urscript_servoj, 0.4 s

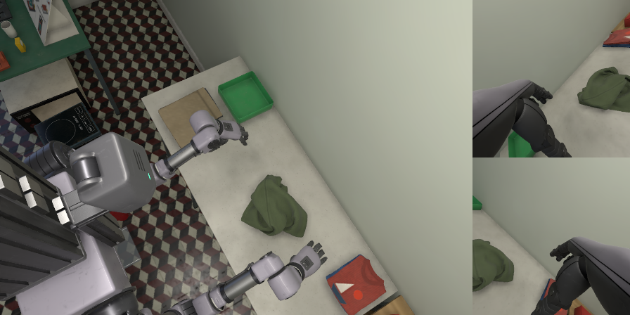R joints 14 5 105 12 -72 -8, 572 -271 381, 17 3 -98, 97 17 17, 96, tips 15 -12 123, 26 105 124, 5 106 125, -16 106 122, -40 102 103. L joints 18 -3 95 6 -78 -14, 570 225 342, 0 0 -100, -97 25 0, 96, tips 15 12 123, 26 -105 124, 5 -106 125, -16 -106 122, -40 -102 103. Torso joints 746. Base. Camera 239 -257 1641, 23 30 -93, 87 -49 6
servoj([0.2377, 0.0848, 1.8315, 0.2093, -1.2555, -0.1433]) # right
rq_move(0) # right
set_thumb([0.015, -0.012, 0.123]) # right
set_index([0.026, 0.105, 0.124]) # right
set_middle([0.005, 0.106, 0.125]) # right
set_ring([-0.016, 0.106, 0.122]) # right
set_little([-0.040, 0.102, 0.103]) # right
servoj([0.3169, -0.0598, 1.6652, 0.0966, -1.3573, -0.2483]) # left
rq_move(0) # left
set_thumb([0.015, 0.012, 0.123]) # left
set_index([0.026, -0.105, 0.124]) # left
set_middle([0.005, -0.106, 0.125]) # left
set_ring([-0.016, -0.106, 0.122]) # left
set_little([-0.040, -0.102, 0.103]) # left
set_torso([0.746])
set_base([0.000, 0.000, 0.0000])

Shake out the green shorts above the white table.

servoj([0.2330, 0.0834, 1.8360, 0.2090, -1.2582, -0.1426]) # right
servoj([0.3136, -0.0582, 1.6688, 0.0968, -1.3604, -0.2485]) # left
set_base([0.081, -0.052, 0.0026])
